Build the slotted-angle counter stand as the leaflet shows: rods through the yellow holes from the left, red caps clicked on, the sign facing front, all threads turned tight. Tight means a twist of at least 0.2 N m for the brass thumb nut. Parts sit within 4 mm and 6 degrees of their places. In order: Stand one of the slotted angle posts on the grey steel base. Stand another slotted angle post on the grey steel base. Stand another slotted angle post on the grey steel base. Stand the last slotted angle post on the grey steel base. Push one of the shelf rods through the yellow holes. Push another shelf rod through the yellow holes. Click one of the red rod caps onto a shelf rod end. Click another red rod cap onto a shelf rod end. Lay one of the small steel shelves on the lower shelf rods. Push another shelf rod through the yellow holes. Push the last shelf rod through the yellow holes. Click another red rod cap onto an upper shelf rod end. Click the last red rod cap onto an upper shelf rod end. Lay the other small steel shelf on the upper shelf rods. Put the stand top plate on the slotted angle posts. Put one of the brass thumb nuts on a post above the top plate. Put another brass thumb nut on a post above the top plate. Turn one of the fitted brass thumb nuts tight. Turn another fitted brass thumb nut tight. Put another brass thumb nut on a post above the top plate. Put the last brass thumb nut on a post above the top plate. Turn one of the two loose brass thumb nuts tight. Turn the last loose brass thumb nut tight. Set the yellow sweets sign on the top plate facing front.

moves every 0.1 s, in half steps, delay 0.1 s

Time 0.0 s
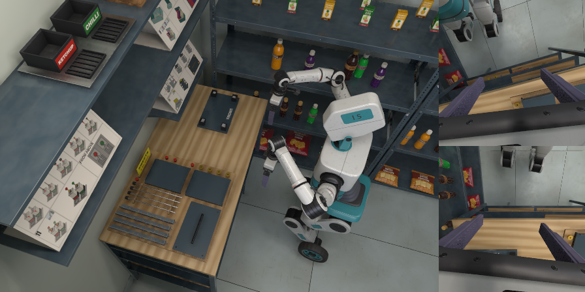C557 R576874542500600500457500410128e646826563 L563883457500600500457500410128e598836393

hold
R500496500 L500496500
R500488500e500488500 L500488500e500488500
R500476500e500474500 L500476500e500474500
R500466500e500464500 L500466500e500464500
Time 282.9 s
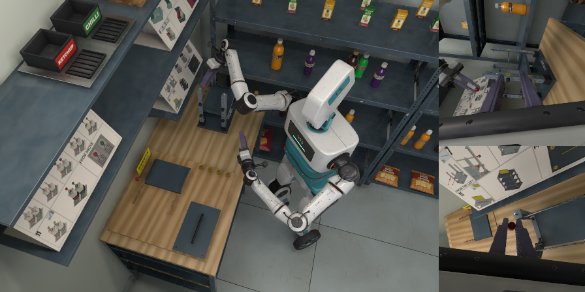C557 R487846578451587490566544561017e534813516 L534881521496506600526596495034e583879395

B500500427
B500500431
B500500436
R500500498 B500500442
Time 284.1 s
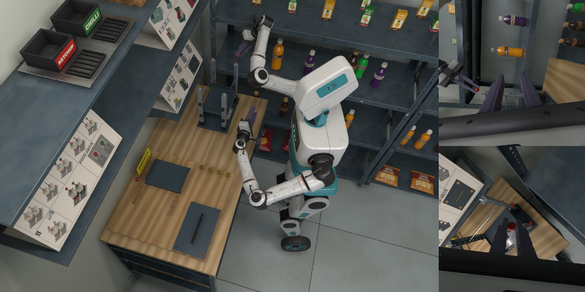C557 R529846627451587510584544531017e549813550 L550881556534506594522596485034e548879421

hold
hold
R529518487502484496500e511482491 L497478488493488495500
R558538474505468493500e522462484 L488460479485476488500
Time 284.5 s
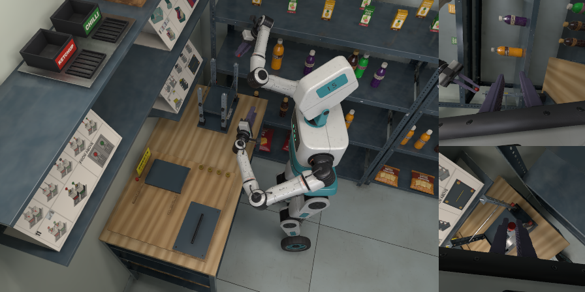C557 R531848626452587508583542535017e550812550 L550880555531508595524596484034e548876418

R573546468507464491500e522462484 L462466482482474486500
R575548470509466487500e513482491 L429484491482474486500
R571552472509466487500 L407496498482472486500
R574554474511466487500 L401498500483472488466
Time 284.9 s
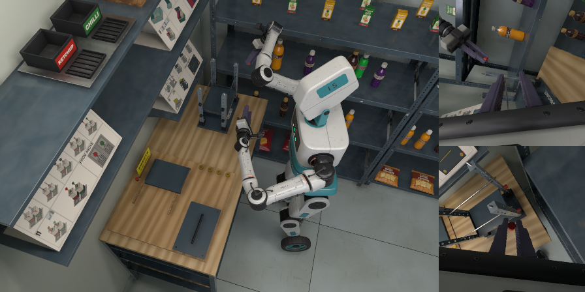C557 R547859619457590502573534559017e553807547 L536875553512519598539590478034e544857414

R578554476513466487500 L400500501483474488500
R578558480515466486500 L396504501482474486500
R571568484515468488500 L392506501482472486500
R563580489515470490500 L392508501483472488500
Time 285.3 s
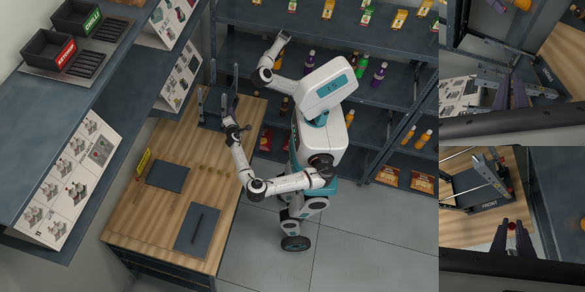C557 R564872614464593502558521579017e552808547 L513876553495531595553582476000e542843419

R544592499514476495500 L394510503485476490500e495450551
R521600510510486501500 L396514505487478489500
R498602516501498508500 L396520509487480491500
R482594516494510515500 L399524513489482493500
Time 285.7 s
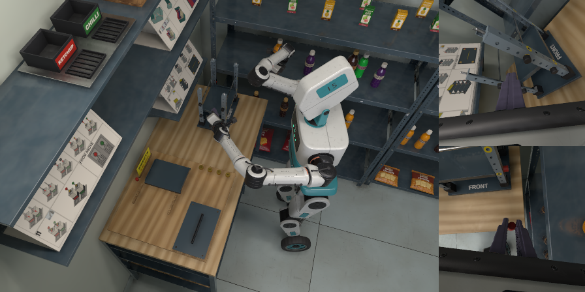C557 R569894615463593503548516586017e548813556 L489879554483542589563574477000e541836432

R471568511488518517500 L403526514491486495500
R464540506482520518500 L411526513493488495500
R462520502478520518500 L443520508496492496500
R460508500476522517500 L480510504498496500500
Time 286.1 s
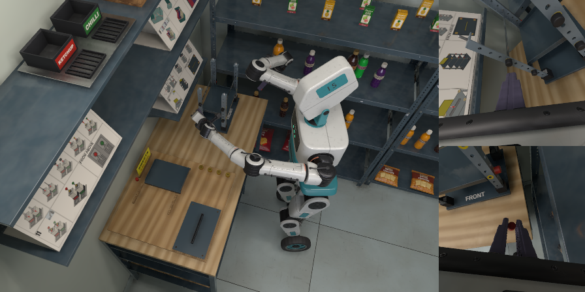C557 R562905617451587498556534575017e548816568 L471884557478547585568570479000e541843449

R462498500473522515500
R462490500471520515500
R472488501473522509500
R486490503476524499500e508484503
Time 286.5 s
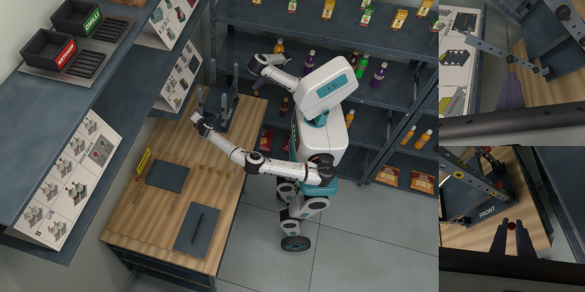C557 R554904617441580489563554556017e551813574 L471884557477547585568571479000e541843449

R501492508486524485500e499490476
R512496517499522476500
R515504525509516469500
R511512531513510466500 L500500500
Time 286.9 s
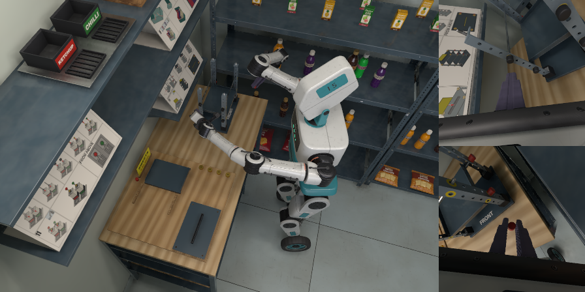C557 R555903621454589495579544542017e549814566 L471884557476547585568571479000e541843449

R494524539511500469500
R475532547507494473500
R448520540493492491500
R424500524479494512500
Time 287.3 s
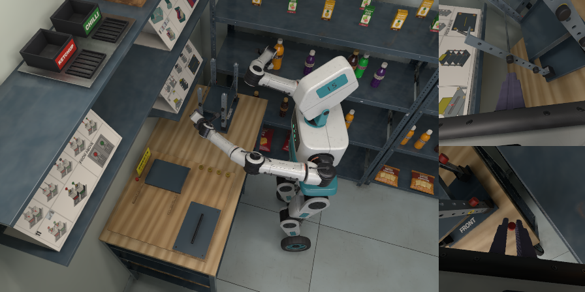C557 R550908630471595496585528545017e545822565 L471884557476547585568571479000e541843448

R419484513472498523500
R422476508470498525500
R426472506471498527500
R428472506471500527500
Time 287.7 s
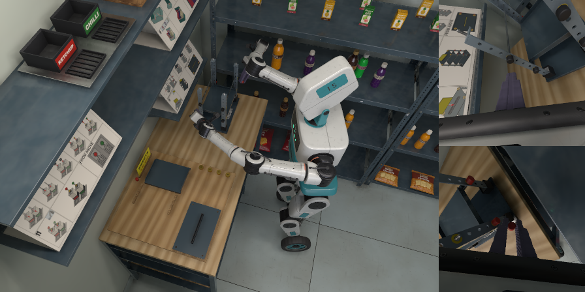C557 R532904632455586475577551538017e550819580 L471884557476547585568571479000e541843448

R430470507471500527500
R434470507471498527500
R436468507471498527500
R439466508470500525500
